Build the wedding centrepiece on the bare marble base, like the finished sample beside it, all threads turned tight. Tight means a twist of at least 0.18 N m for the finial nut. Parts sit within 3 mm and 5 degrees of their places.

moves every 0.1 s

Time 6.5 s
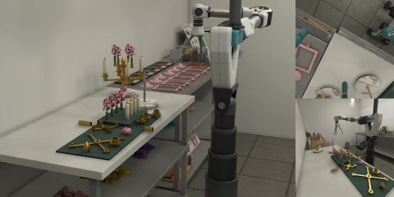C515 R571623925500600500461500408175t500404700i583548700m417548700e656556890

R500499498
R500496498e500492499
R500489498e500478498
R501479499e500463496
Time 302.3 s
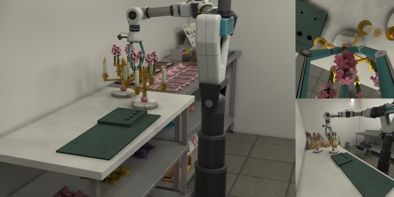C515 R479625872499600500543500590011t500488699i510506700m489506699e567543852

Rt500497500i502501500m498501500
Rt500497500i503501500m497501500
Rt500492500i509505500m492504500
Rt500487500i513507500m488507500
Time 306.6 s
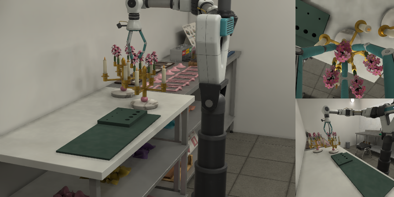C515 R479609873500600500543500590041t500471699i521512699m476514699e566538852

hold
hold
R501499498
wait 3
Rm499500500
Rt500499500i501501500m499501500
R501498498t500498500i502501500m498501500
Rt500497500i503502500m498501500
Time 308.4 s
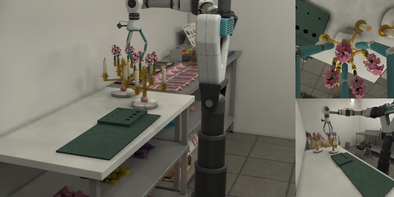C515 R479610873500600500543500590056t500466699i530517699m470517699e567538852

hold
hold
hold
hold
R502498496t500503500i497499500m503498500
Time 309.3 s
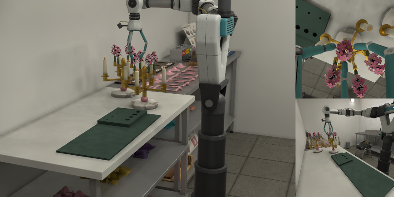C515 R480609872500600500543500590046t500470699i526515699m474514699e567538852

R499499501
R499499501i499499500m502499500
R499499500t500501500m500501500
Rm499501500
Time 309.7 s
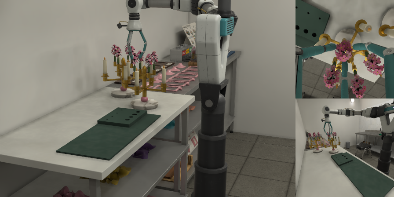C515 R479610872500600500543500590043t500471699i524514699m476514699e567538852

R499498499
Re497499500
hold
R500498499
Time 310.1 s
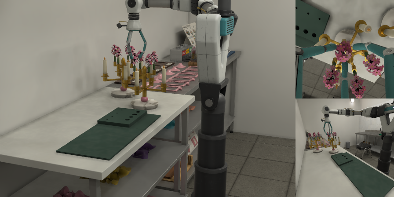C515 R479609873500600500543500590044t500472699i524514699m475515699e566537852

hold
R502499498
R502499497
hold
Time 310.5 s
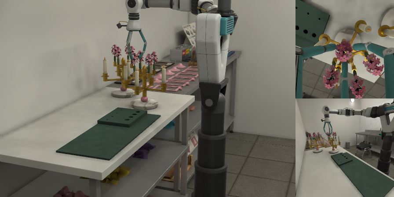C515 R479610873500600500543500590044t500472699i524514699m475515699e566537852

R502498497
hold
hold
hold
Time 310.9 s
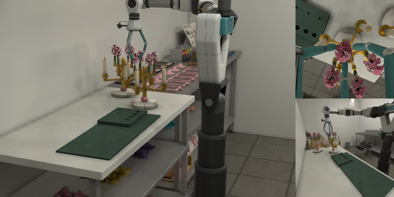C515 R479610872500600500543500590044t500472699i524514699m475515699e567537852

Rt500497500i503502500m497501500
Rt500494500i506503500m495503500
Ri505503500
hold
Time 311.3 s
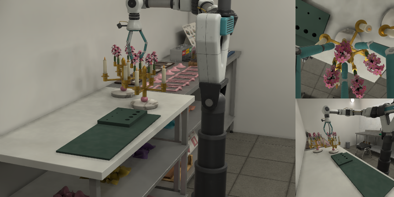C515 R479609872500600500543500590054t500466699i529517699m471517699e567537852

hold
hold
R502498496t500505500i496498500m504497500
R504498494
R504498494t500504500i496498500m504497500
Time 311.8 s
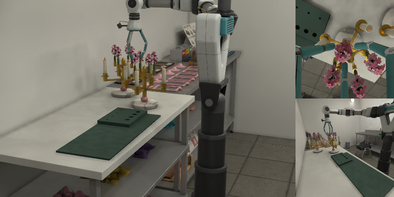C515 R480609872500600500543500590048t500470699i527516699m473515699e567537852

Rt500501500m502499500
R500499498t500501500
R498499500t500501500i499499500m502499500
R498499501t500499500m501500500
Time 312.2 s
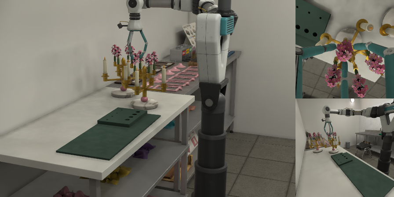C515 R480610872500600500543500590044t500472699i525514699m476514699e568538852

R498498501t500500501
R499498501m499501500
R499498501t500501500m499500500
R499499501
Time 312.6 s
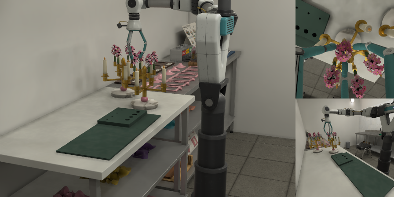C515 R479609872500600500543500590044t500471700i524514699m476514699e567537852

R499499500
R499498500
R500498499
R501498498
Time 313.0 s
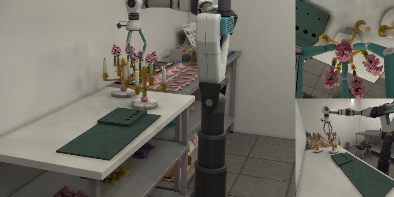C515 R479609873500600500543500590043t500472700i524514699m475514699e566537852

R502499496
hold
hold
R501498498
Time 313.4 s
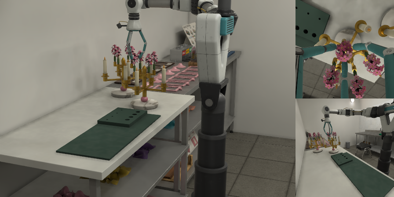C515 R479610873500600500543500590043t500472700i524514699m475514699e566538852

hold
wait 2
Rt500497500i502502500m498502500
Rt500494500i505503500m495503500
Ri505503500
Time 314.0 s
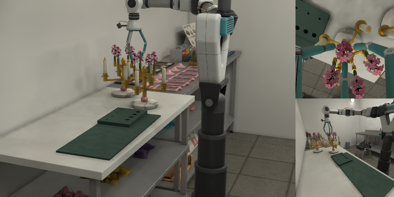C515 R479609873500600500543500590050t500468700i527516699m473516699e566538852

hold
hold
hold
hold
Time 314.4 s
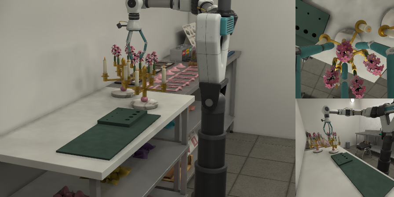C515 R479609873500600500543500590055t500466700i530517699m471517699e566538852

hold
hold
hold
hold
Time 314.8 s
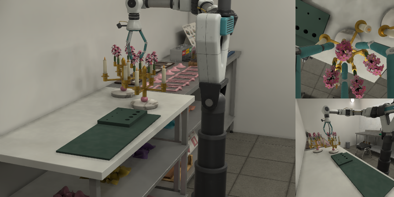C515 R479609873500600500543500590055t500466700i530517699m471517699e566538852

hold
hold
hold
R501497498
R501489498
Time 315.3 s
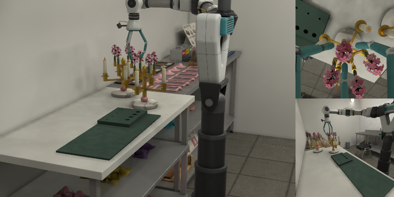C515 R479609873500600500543500590055t500466700i530517699m471517699e566538852

R501478498
R500465499
R500456501
R499454504e492482495
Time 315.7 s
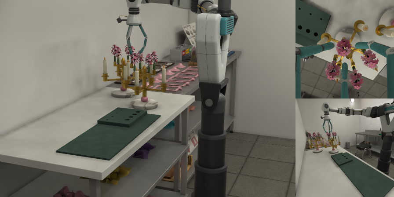C515 R479600873500600500543500590055t500466700i530517699m471517699e566535851

R498457507
R498465508
R498474508
R500487506
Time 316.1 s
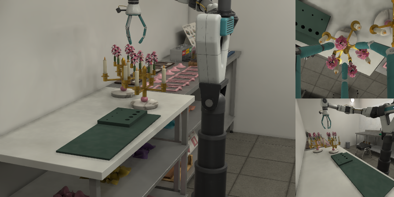C515 R478588876500600500543500590055t500466700i530517699m471517699e563529850

R501497503
hold
R501501499
hold
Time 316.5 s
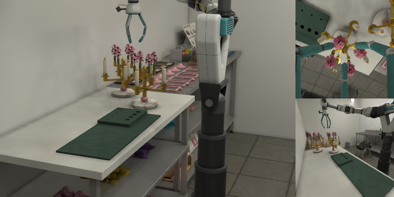C515 R478588877500600500543500590055t500466700i530517699m471517699e562529849

hold
hold
hold
hold
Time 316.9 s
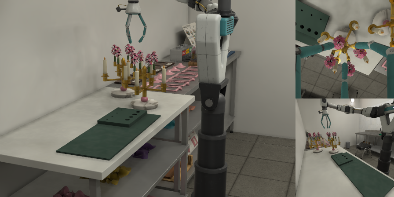C515 R478588877500600500543500590055t500466700i530517699m471517699e562529849

hold
hold
hold
hold
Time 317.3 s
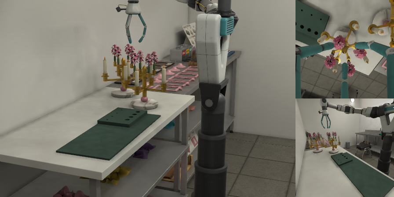C515 R478588877500600500543500590055t500466700i530517699m471517699e562529849

done
